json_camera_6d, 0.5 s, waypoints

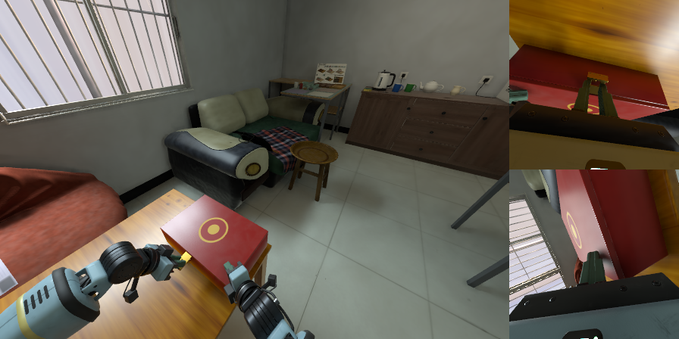R -89 325 566, -53 -7 85, 24 94 23, 0. L -260 318 586, 30 45 84, -82 -33 47, 17. Base. Head 5 35. Camera 1249, 0 -82 -57
{"right": {"position": [-0.089, 0.325, 0.566], "rotation": [0.814, -0.328, 0.480, 0.244, 0.942, 0.230], "gripper": 0.000}, "left": {"position": [-0.260, 0.318, 0.586], "rotation": [-0.490, 0.828, -0.275, -0.820, -0.330, 0.467], "gripper": 0.017}, "base": [0.000, 0.000, 0.000], "head": [0.088, 0.611]}

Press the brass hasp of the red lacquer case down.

{"right": {"position": [-0.089, 0.327, 0.569], "rotation": [0.814, -0.328, 0.480, 0.247, 0.943, 0.225], "gripper": 0.000}, "left": {"position": [-0.260, 0.328, 0.595], "rotation": [-0.463, 0.863, -0.205, -0.819, -0.328, 0.470], "gripper": 0.017}, "base": [0.000, 0.000, 0.000], "head": [0.090, 0.612]}
